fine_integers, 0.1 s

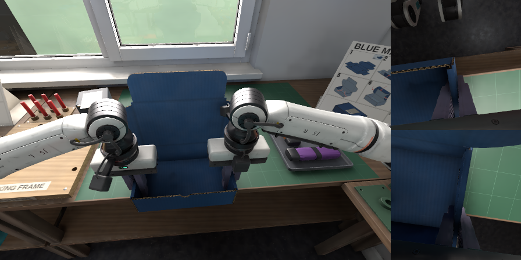R 395 -120 784, 0 0 -100, 1 -100 0, 9. L 395 125 776, 1 0 -100, -1 100 0, 9. Base. Head -5 43. Camera 152 -7 1229, 72 -6 -69, -8 -100 0
39533,-12033,78400,31413,117,34,854,39461,12487,77559,-120,31352,-72,912,0,0,0,-811,7584

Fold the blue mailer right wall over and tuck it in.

40003,-11964,78435,31439,123,-35,407,39980,12496,77514,-160,31347,-76,724,17,-1,1,-815,7584
